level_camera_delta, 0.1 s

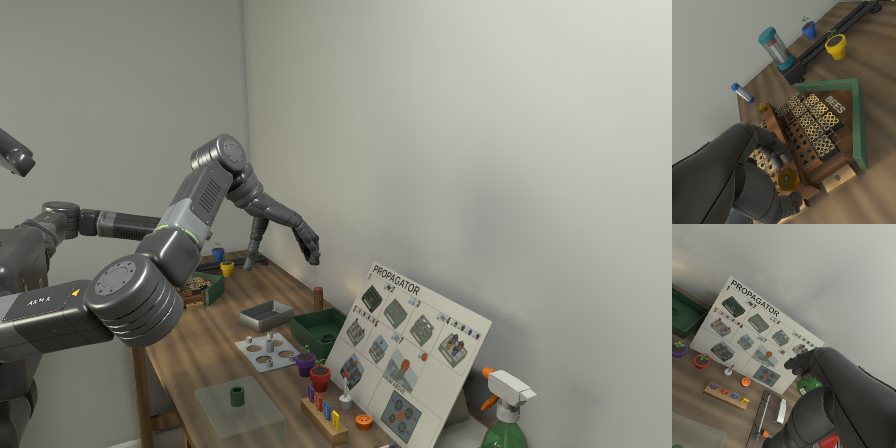R -107 331 1022, 0 100 0, 93 0 37, 96, tips 15 -12 123, 21 106 124, 4 106 125, -13 107 122, -28 104 102. L -502 627 1707, 1 100 0, 44 0 -90, 36, tips 15 -22 124, 24 -72 125, 7 -72 125, -10 -40 66, -22 -39 59. Base. Camera 713, 0 25 97, 100 1 0

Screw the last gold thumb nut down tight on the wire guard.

R500500500t500500500 L500501499499443501490t500495500i500505500m500505500r500500500l500500500 B500500500
